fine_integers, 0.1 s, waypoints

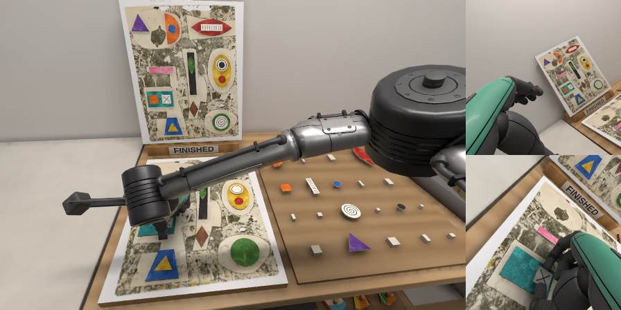R 481 73 19, 0 0 -100, 100 -3 0, 10, tips 17 29 107, 17 64 108, 6 44 69, -10 41 61, -22 40 56. L 355 363 303, 49 -45 -75, -72 26 -64, 96, tips 15 12 123, 21 -106 124, 4 -106 125, -13 -107 122, -28 -104 102. Base. Head -9 26. Camera 165 -14 423, 80 -14 -58, -15 -99 3
48092,7272,1950,-22557,-21796,7,1031,1722,2868,10660,1749,6439,10811,627,4360,6860,-961,4106,6089,-2154,4040,5558,35516,36255,30349,-14844,23394,-10202,9600,1510,1200,12309,2106,-10567,12423,401,-10621,12529,-1251,-10690,12154,-2811,-10440,10220,0,0,0,-1557,4538

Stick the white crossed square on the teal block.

48078,7297,2296,-22411,-21944,8,793,1751,3031,10634,1764,6177,10709,625,4362,6948,-971,4003,6116,-2126,4040,5554,35514,36250,30404,-14818,23409,-10141,9600,1510,1199,12309,2106,-10566,12423,401,-10621,12530,-1251,-10689,12154,-2811,-10439,10220,-8,-2,0,-1532,4593
